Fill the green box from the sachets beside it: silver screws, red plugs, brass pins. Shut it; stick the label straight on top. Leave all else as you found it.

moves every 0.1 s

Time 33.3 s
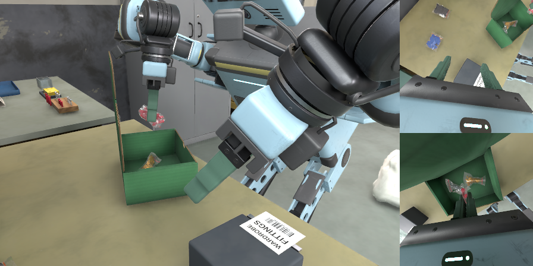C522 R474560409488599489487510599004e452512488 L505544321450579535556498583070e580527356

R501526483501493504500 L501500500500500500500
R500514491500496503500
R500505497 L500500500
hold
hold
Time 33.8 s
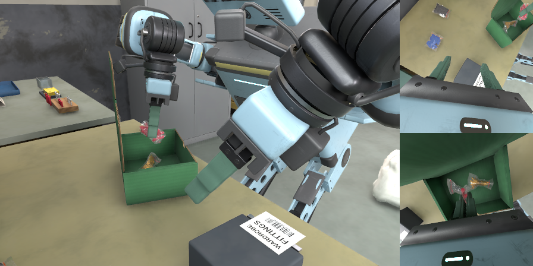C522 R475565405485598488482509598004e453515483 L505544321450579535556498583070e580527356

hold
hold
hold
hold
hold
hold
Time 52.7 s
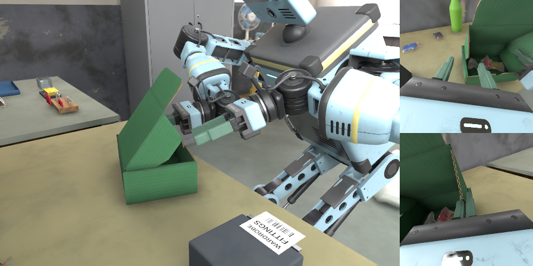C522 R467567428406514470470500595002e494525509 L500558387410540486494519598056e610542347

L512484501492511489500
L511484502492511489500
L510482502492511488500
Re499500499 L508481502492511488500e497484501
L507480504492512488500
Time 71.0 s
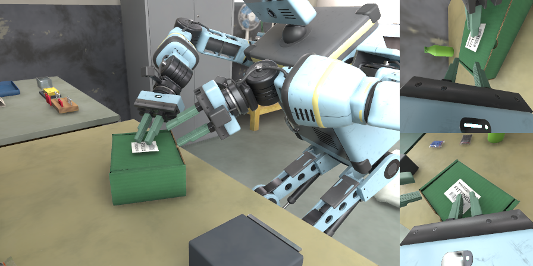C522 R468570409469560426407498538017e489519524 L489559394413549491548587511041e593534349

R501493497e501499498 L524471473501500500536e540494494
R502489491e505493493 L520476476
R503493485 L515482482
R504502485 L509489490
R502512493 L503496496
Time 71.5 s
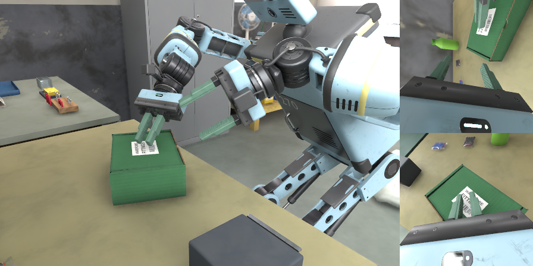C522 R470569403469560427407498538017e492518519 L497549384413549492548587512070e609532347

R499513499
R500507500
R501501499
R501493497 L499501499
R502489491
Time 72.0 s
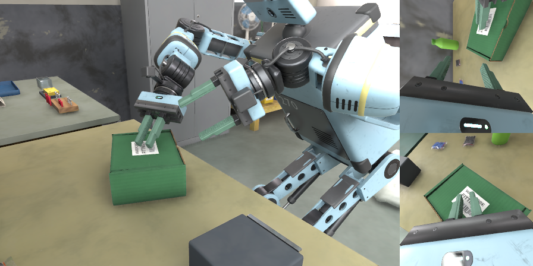C522 R470569402469560427407498538017e491519518 L497550384414550492549587512070e609532347

R504493485
R504503485e506503484
R501512492e503505490
R499512499
R500507501
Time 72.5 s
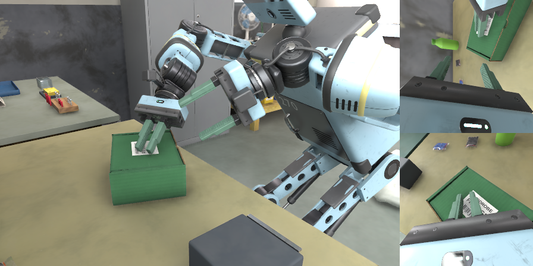C522 R471571397468560426407498538017e493520513 L497549384414550492549587512070e609533347

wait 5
L499501499
hold
hold
hold
R501498502
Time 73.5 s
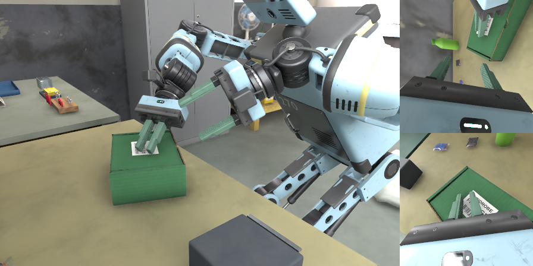C522 R471571397468559426407498538017e493520513 L497550384414550492548587512070e609533347

R502490504501500499540
R505478511500500500540
R508471520500500500540e499477521
R511470526500500500530e500473527
R513473529e499478530
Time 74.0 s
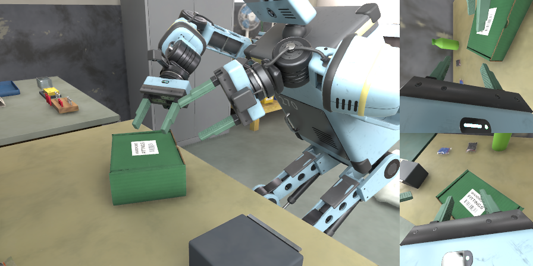C522 R474560403469560426407498538061e493511521 L497549384413549492548587512070e609532347

R513475530e495490531
R512476529e492500531
R510482523e493504524
R506488515e496503515
R503494507
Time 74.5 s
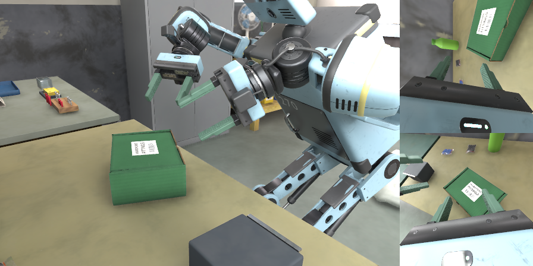C522 R480548419469560427407498538070e490509536 L497550384414550492549587512070e609532347

hold
hold
hold
hold
hold
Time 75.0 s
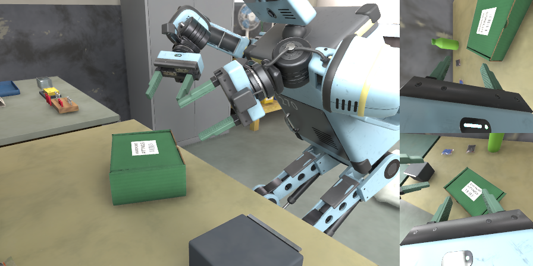C522 R480547419469560427407498538070e490509536 L497550384414550492549587512070e609532347

hold
hold
hold
hold
hold
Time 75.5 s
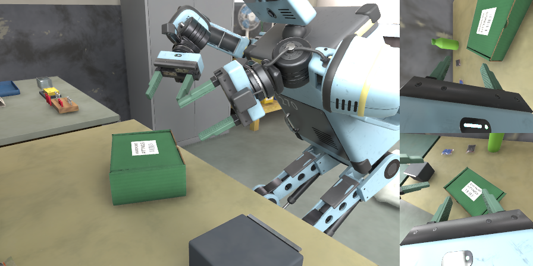C522 R480547419469560427407498538070e490509536 L497550384414550492549587512070e609532347

done
